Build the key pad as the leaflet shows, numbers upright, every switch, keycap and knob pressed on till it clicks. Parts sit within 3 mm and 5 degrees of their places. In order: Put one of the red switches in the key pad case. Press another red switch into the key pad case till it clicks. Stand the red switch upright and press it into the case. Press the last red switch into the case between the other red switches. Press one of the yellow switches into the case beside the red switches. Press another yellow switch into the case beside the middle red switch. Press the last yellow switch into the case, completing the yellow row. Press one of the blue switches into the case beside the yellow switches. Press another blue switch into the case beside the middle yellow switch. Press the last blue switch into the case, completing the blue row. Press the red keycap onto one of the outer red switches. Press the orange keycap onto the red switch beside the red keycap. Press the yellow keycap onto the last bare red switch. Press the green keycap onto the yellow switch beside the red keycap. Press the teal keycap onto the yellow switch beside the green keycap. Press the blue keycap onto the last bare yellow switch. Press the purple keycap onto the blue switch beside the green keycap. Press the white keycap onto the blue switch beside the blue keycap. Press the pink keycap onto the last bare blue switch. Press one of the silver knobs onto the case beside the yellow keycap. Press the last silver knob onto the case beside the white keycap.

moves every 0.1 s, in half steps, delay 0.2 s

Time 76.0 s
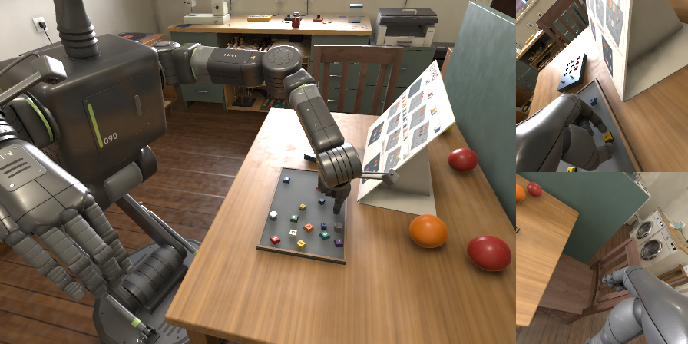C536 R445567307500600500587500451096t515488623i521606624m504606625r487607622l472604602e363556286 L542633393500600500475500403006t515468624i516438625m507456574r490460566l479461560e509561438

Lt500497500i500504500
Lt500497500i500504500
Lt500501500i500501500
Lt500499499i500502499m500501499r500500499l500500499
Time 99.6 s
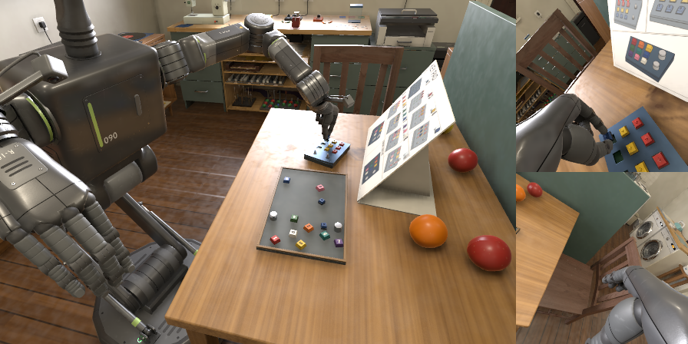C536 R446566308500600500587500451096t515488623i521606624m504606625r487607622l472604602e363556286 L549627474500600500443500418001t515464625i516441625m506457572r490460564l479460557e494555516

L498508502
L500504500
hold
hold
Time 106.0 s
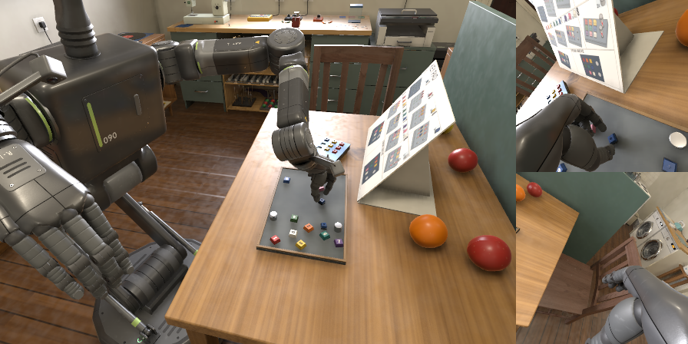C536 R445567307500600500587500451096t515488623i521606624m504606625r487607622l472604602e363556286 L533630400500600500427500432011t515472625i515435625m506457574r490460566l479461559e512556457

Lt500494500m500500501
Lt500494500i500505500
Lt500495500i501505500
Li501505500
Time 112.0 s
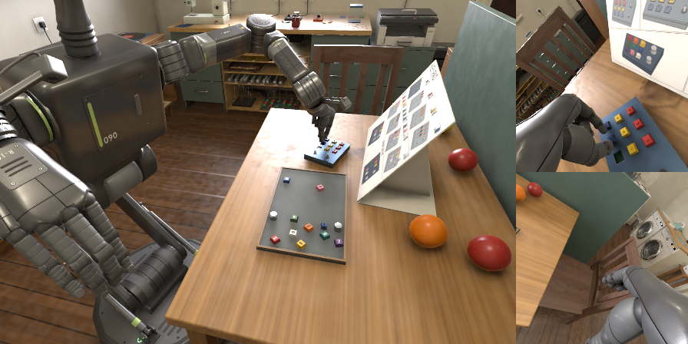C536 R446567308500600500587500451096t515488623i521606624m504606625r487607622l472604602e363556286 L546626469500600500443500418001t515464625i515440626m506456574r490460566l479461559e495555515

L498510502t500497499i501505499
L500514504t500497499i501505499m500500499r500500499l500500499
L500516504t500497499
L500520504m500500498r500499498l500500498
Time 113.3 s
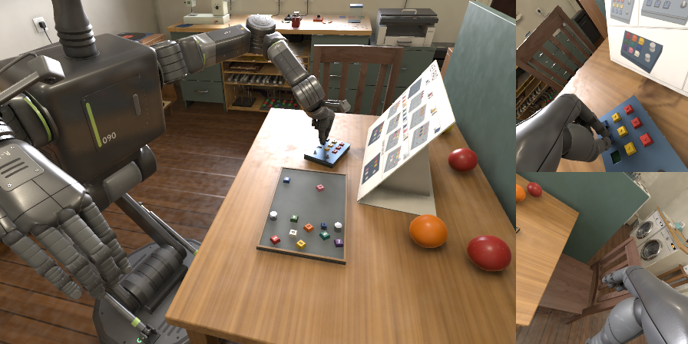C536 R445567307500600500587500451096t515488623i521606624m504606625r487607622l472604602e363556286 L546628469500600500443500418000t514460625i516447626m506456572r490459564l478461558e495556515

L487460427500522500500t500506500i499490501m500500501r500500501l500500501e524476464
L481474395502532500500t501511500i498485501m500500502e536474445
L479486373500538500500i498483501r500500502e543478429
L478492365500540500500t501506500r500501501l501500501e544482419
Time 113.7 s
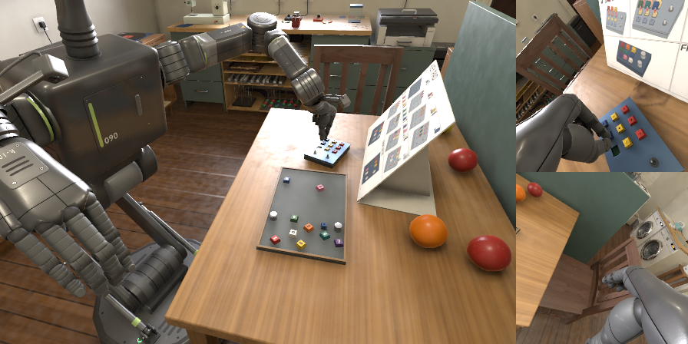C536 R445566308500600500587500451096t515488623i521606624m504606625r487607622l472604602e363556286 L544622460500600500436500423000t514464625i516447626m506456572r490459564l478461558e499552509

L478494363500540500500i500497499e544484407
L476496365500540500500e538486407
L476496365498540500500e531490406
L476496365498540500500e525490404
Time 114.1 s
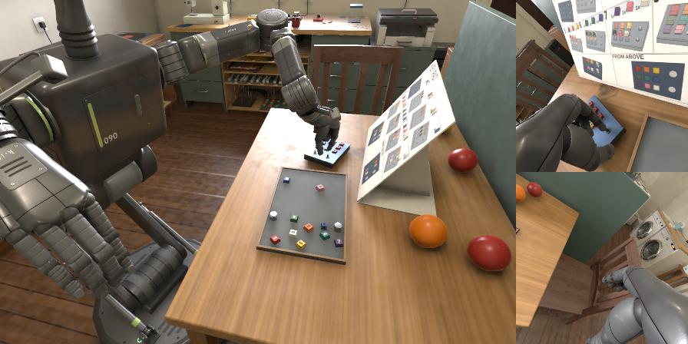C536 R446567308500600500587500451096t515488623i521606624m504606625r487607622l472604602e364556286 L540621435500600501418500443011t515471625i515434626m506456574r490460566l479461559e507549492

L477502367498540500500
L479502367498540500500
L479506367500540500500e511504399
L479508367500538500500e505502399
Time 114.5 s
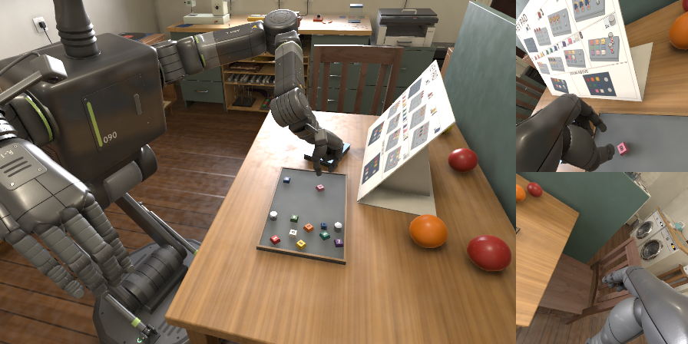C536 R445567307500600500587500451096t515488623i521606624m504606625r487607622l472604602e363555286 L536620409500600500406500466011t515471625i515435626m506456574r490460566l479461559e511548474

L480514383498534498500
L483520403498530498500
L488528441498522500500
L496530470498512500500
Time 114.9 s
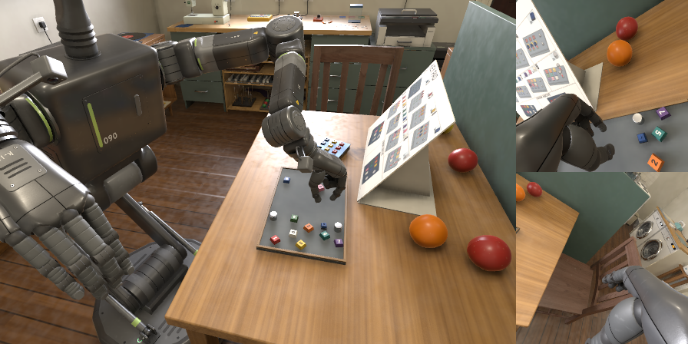C536 R445567307500600500587500451096t515488623i521606624m504606625r487607622l472604602e363556286 L532623384500600500401500490011t515471625i515435626m506456574r490460566l479461559e512550456

L500522494
L500510502
hold
hold
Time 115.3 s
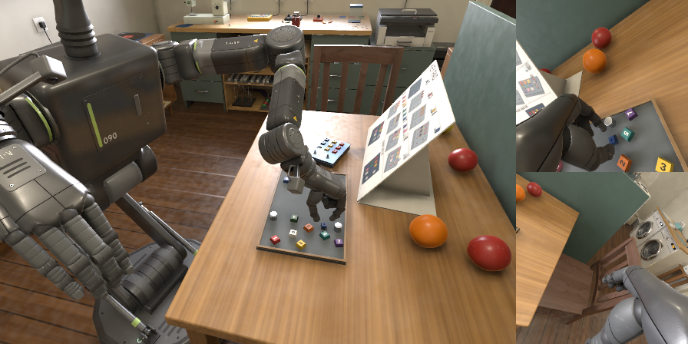C536 R445567307500600500587500451096t515488623i521606624m504606625r487607622l472604602e363556286 L531628378500600500400500498011t515471625i515435626m506456574r490460566l479461559e512553453

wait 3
L500498504
hold
L500498504
L500498504500502500500
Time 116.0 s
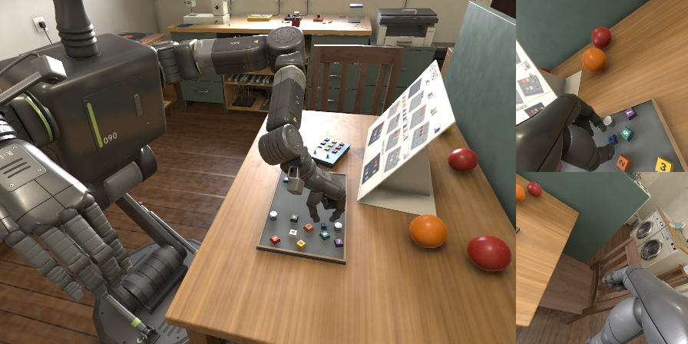C536 R445567307500600500587500451096t515488623i521606624m504606625r487607622l472604602e363556286 L531628378500600500400500497011t515471625i515435626m506456574r490460566l479461559e512553453

hold
hold
L498506502
L498514502
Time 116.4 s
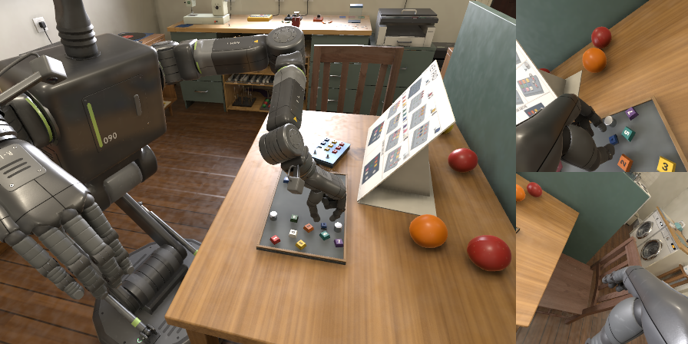C536 R445567307500600500587500451096t515488623i521606624m504606625r487607622l472604602e363556286 L532628379500600500400500498011t515471625i515435626m506456574r490460566l479461559e512553453

L498522502
L500520502t500496500i500504500e499506492
L500514502t500494500i500506500
Lt500494500i500506500
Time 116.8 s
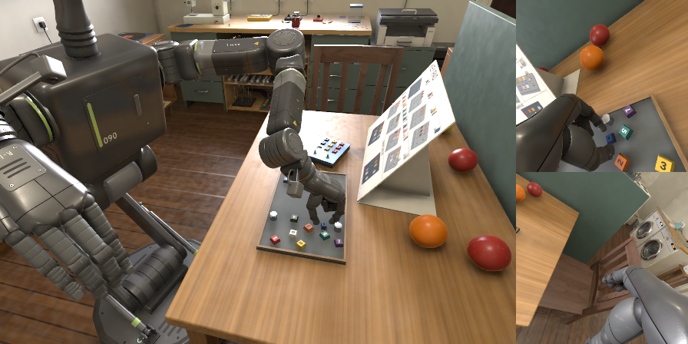C536 R445567307500600500587500451096t515488623i521606624m504606625r487607622l472604602e363556286 L532632379500600500400500498010t515471625i515436626m506456574r490460566l479461559e512555453

Lt500494500i501506500
Lt500495500i501506500
Lt500498499i501503499
Lm500500499r500500499l500500499
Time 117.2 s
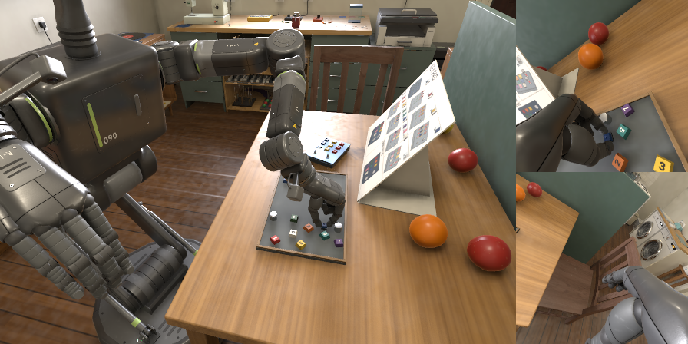C536 R445567307500600500587500451096t515488623i521606624m504606625r487607622l472604602e363556286 L532632379500600500400500498002t515465625i516441627m506456574r490460566l479461559e512555452

L498496502m500500498
L498490502i500502499r500499498
L498478504
L501466512500504500500
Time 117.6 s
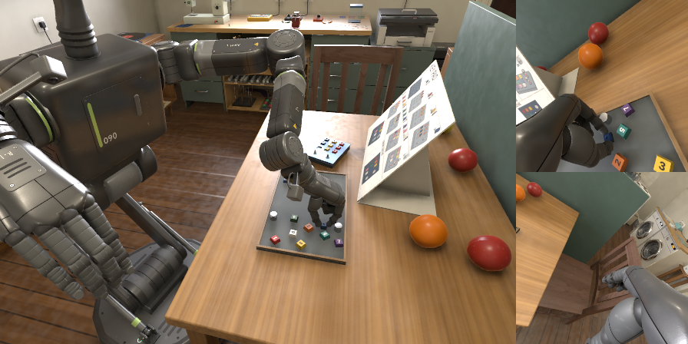C536 R445567307500600500587500451096t515488623i521606624m504606625r487607622l472604602e363556286 L531632379500600500400500498002t515466624i516442626m506456572r490460565l479461558e512554452

L505460540500510500500
L509464572500516500500
L514474607500520500500e497476625
L515482627500524500500e486482647
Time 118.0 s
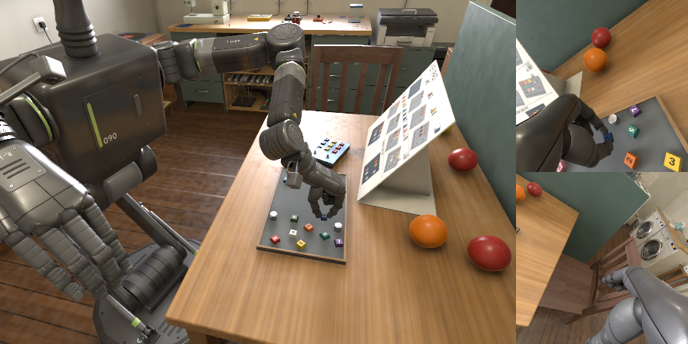C536 R445567307500600500587500451096t515488623i521606624m504606625r487607622l472604602e363556286 L532626385500600500400500504002t515466624i516442626m506456572r491459564l479461558e512551461

L516488637500526500500e473494656
L516494639500526500500e458504665
L516496639500526500500e441510661
L516496639500526500500
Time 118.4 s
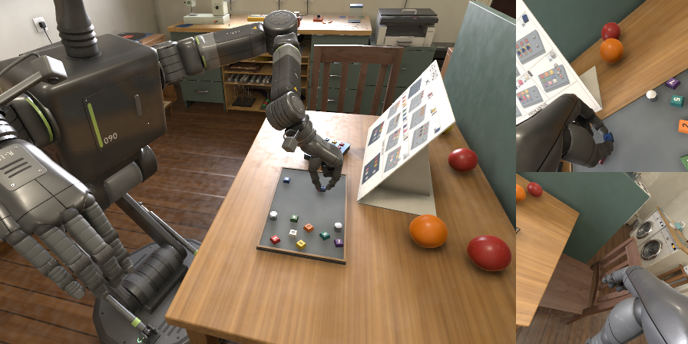C536 R445567308500600500587500451096t515488623i521606624m504606625r487607622l472604602e363556286 L535624410500600500402500520002t515466624i516442626m506456572r491459564l479461558e508549490

L514498639500528502500
L516500639500528502500
L516500639500526500500
L516500635500526500500
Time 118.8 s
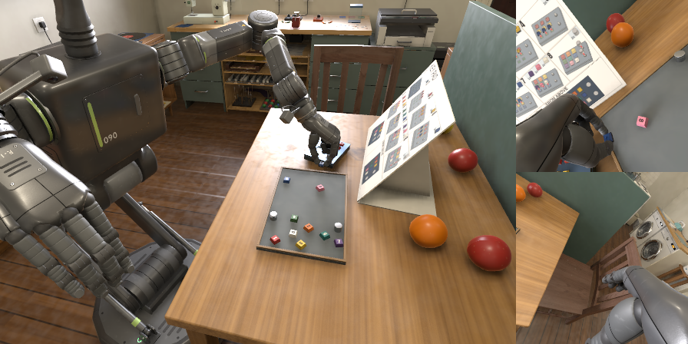C536 R445566308500600500587500451096t515488623i521606624m504606625r487607622l472604602e363556286 L538623436500600500407500537002t515466624i516442626m506456572r491459564l479461558e492554518

L515502621500524500500
L513506603500522500500
L509514570
L505522536502508500500
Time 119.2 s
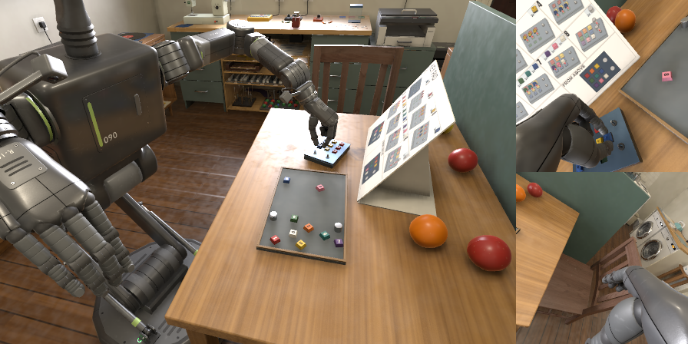C536 R445566308500600500587500451096t515488623i521606624m504606625r487607622l472604602e363556286 L541624460500600499414500551002t515466624i516442626m506456572r491459564l479461558e473562534

L501518512
hold
hold
hold
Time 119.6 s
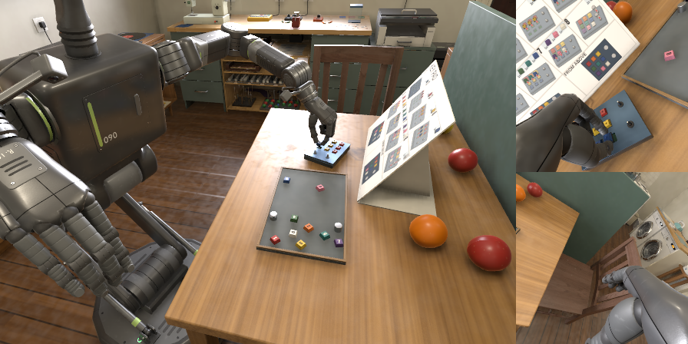C536 R445566308500600500587500451096t515488623i521606624m504606625r487607622l472604602e363556286 L542627464500600500416500554002t515466624i516442626m506456572r491459564l479461558e471564535

hold
hold
L498498496
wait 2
L500498498
hold
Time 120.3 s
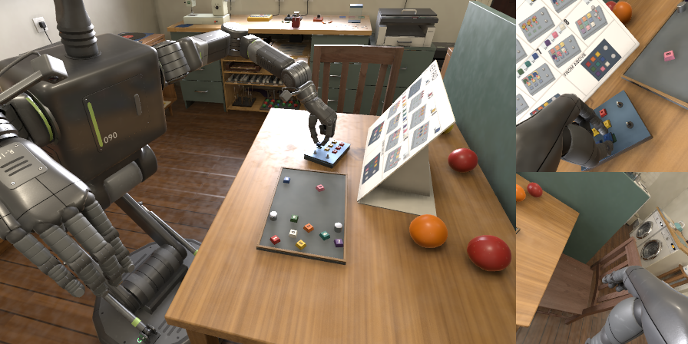C536 R445566308500600500587500451096t515488623i521606624m504606625r487607622l472604602e363556286 L542627464500600500416500554002t515466624i516442626m506456572r491459564l479461558e471563535

hold
L500498500500492500500
L500498498500484500500
L500502498500486500500
L500508498
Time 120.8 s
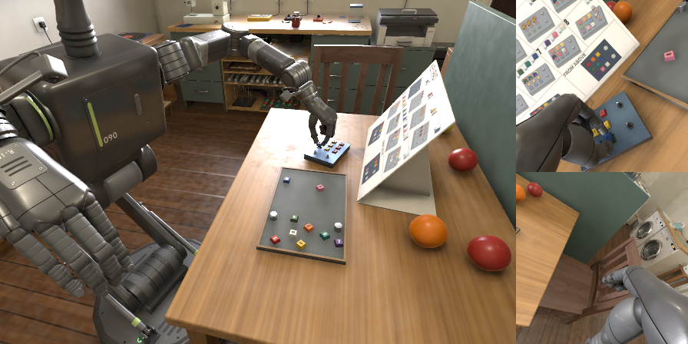C536 R445566308500600500587500451096t515488623i521606624m504606625r487607622l472604602e363556286 L542627464499600500414499552002t515466624i516442626m506456572r491459564l479461558e471563535

L500512500500498500500
L500510500
hold
hold
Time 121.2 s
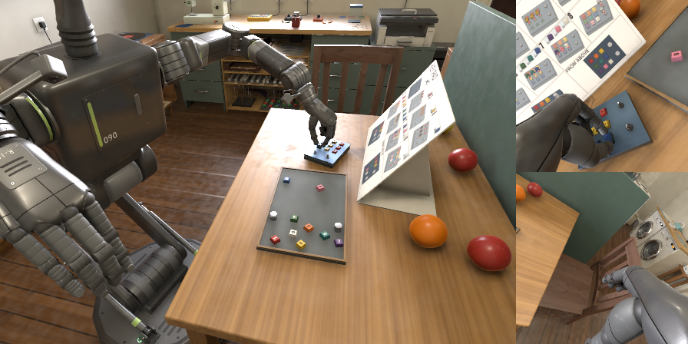C536 R445566308500600500587500451096t515488623i521606624m504606625r487607622l472604602e363556286 L542629464499600500412499547002t515466624i516442626m506456572r491459564l479461558e472563535

L498500500
hold
hold
hold
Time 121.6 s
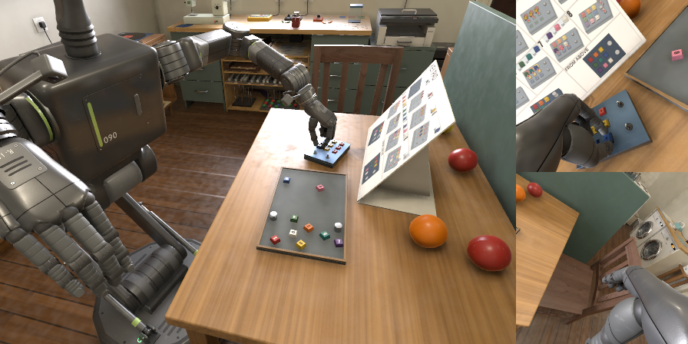C536 R445566308500600500587500451096t515488623i521606624m504606625r487607622l472604602e363556286 L542630464500600500412500547002t515466624i516442626m506456572r491459564l479461558e472563535

Lt501498500i500501500l500500499
Lt500499500l500500499
Lt500501500i500499500l500500501
Lt500502500l500500501
Lt500502500i500497500
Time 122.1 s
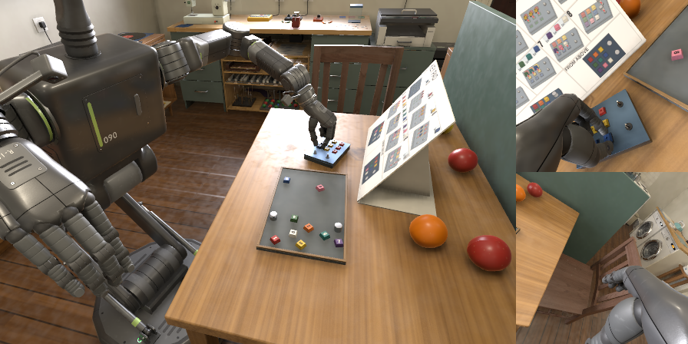C536 R445566308500600500587500451096t515488623i521606624m504606625r487607622l472604602e363556286 L542629464500600500412500547003t515466625i516442626m506456572r491459564l479461558e472563535

Lt500503500i500497500
Li499496500
Lt500503500i499496500
Li499496500
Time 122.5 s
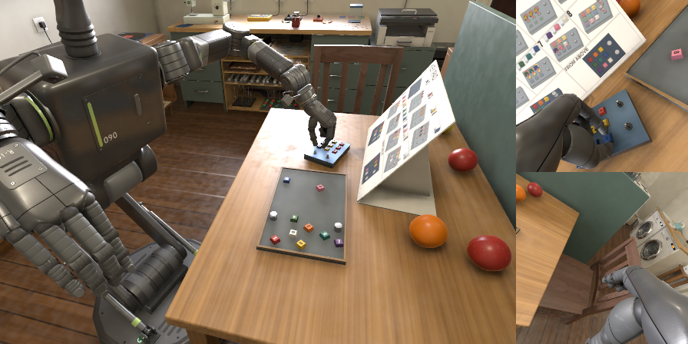C536 R445566308500600500587500451096t515488623i521606624m504606625r487607622l472604602e363556286 L542630464500600500412500547006t515469625i516440625m506456572r491459564l479461559e472563535

hold
Li499495501
hold
L500496500
L500488500
L500478500t501497500i500498501m500500502r500501503l500500501
L500480498t500494500i500504501
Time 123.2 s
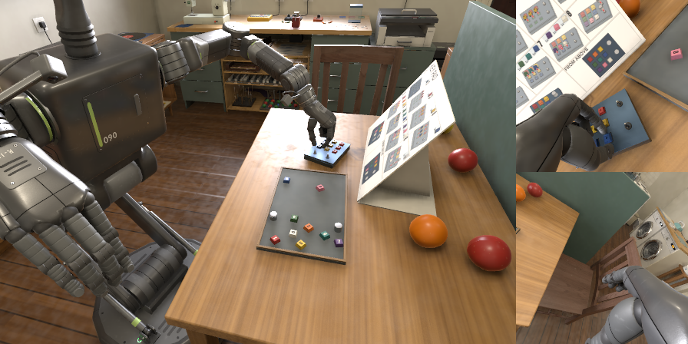C536 R445566308500600500587500451096t515488623i521606624m504606625r487607622l472604602e363556286 L542629464499600500412499547009t515471625i516439625m506456572r491459564l479461559e472563535

L500486498
L500496498500500498500t500495500i501507500
Lt500495500i501508499
L498504500t500495500i501508499
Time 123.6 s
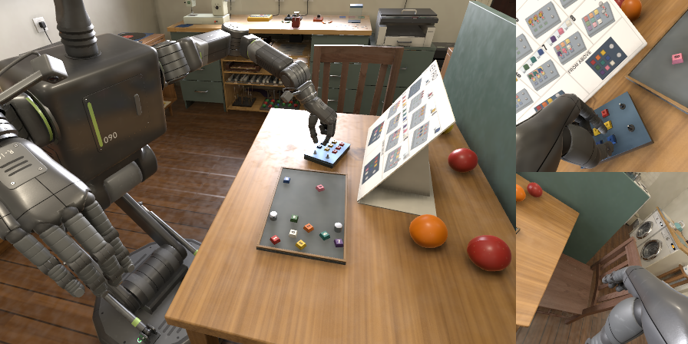C536 R445566308500600500587500451096t515488623i521606624m504606625r487607622l472604602e363556286 L542626463500600500412500547003t515466625i515440626m506456574r491460566l478461559e472563535

L498508500t500495500
L498514502t500495500
L500516502t500497499i500503499r499500499
L500518504m500500499r499499498l501500499
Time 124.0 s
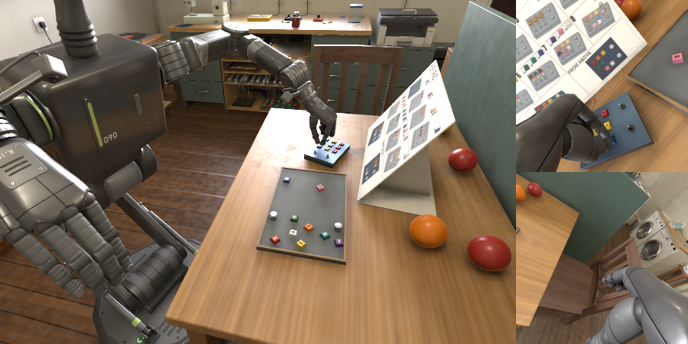C536 R445566308500600500587500451096t515488623i521606624m504606625r487607622l472604602e363556286 L542628463500600500412500547000t515461625i516448626m506456574r491460566l478461559e472563535

L500522504m500500498
Ll500499498
Lt501496499r500500499
hold
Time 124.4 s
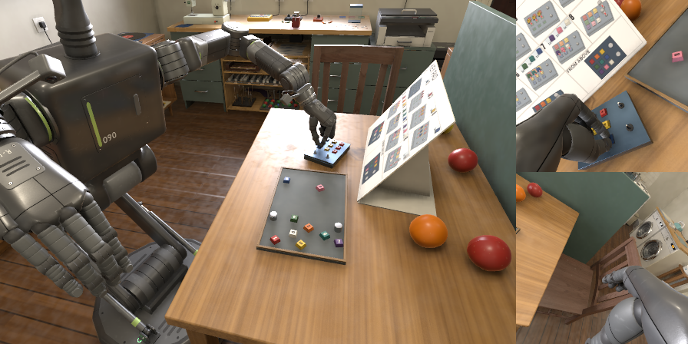C536 R445566308500600500587500451096t515488623i521606624m504606625r487607622l472604602e363556286 L542629463501600499412502548000t514462625i517448626m506456573r490459565l479461559e472563535

hold
L498498502t501498500i500501500
L498480498t500501500i500500501
L491464481500504502500i500499500
L481456457500508500500t500503500i500498500
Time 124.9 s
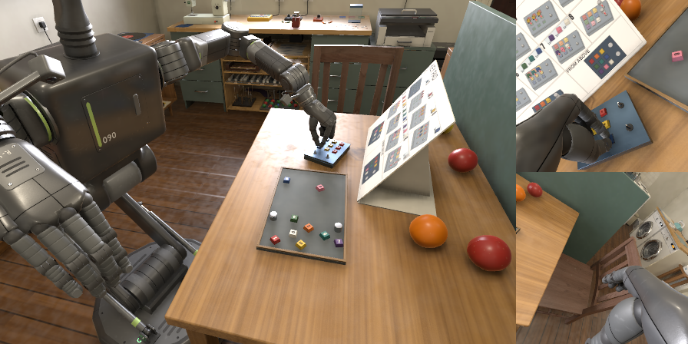C536 R445567308500600500587500451096t515488623i521606624m504606625r487607622l472604602e363556286 L542628464501600500412501547000t514461625i516447626m506456572r490460564l478460557e472563535

L464462420500512500500t500507500i498488501m500500501r500500501l500500501
L454474389500514500500t500511500i498486501m500500502r500500502
L445486370500518500500t501509500i498483501
L442492364500520500500t501505500l501500501e585464430
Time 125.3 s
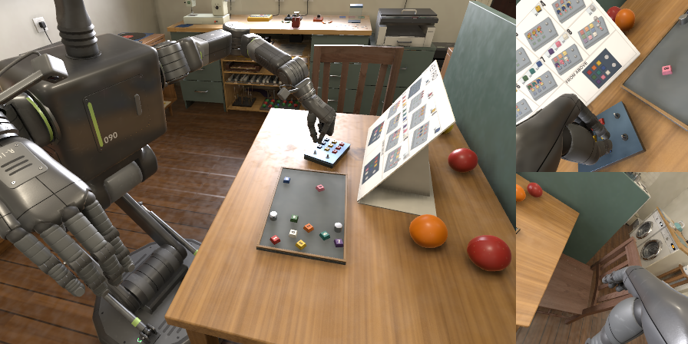C536 R445566308500600500587500451096t515488623i521606624m504606625r487607622l472604602e363556286 L538622454500600500415501552000t514466625i516446626m506456573r490460564l478460558e477561532

L440494362500520500500i500496499
L442494364500520500500i500500499
L440498364500520500500l500501501
L440500364500520500500e578472378
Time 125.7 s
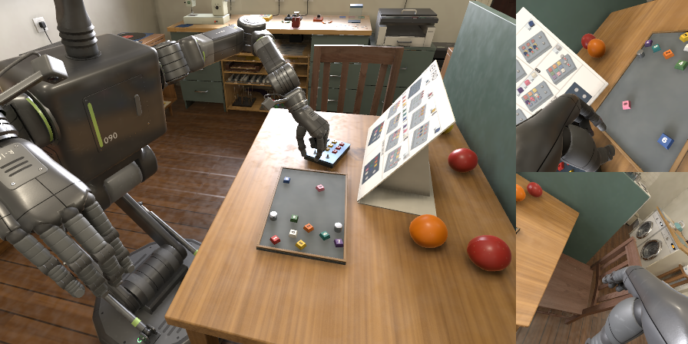C536 R445567308500600500587500451096t515488623i521606624m504606625r487607622l472604602e363556286 L527620427500600500422500562013t515473625i515433626m506456574r490460566l479460559e493554516

L440500364498518500500e569478367
L440500362498518500500e558480362
L440504362498520500500e546492358
L442506366500520500500e534496359
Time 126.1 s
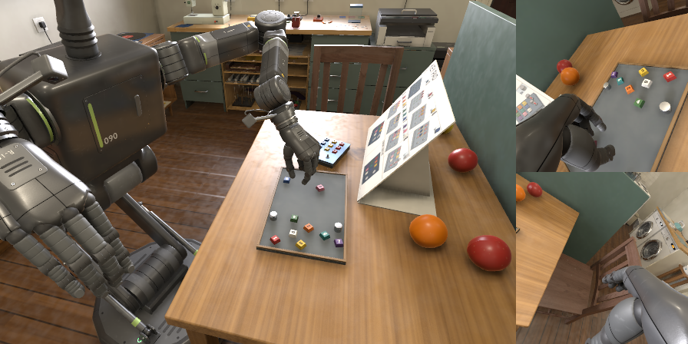C536 R446567308500600500587500451096t515488623i521606624m504606625r487607622l472604602e364556285 L516621401500600500430500572013t515473625i515434626m506456574r490460566l478461560e507550492

L445514380500518500500e521506368
L452520395498516500500e512514389
L469528430
L484534467498506500500
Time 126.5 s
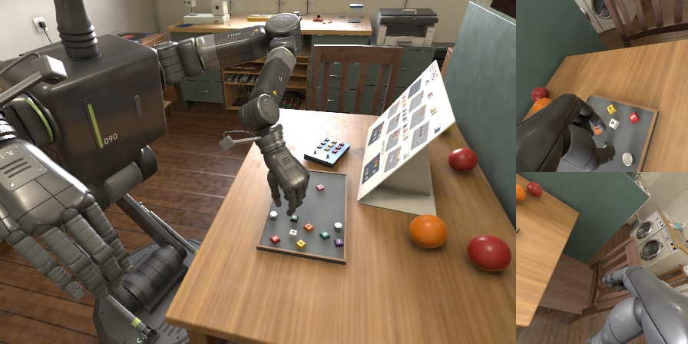C536 R445567307500600500587500451096t515488623i521606624m504606625r487607622l472604602e363556286 L505623376500600501440499580013t515473625i515434626m506456574r490460566l478461560e512550466

L495524492
hold
hold
hold
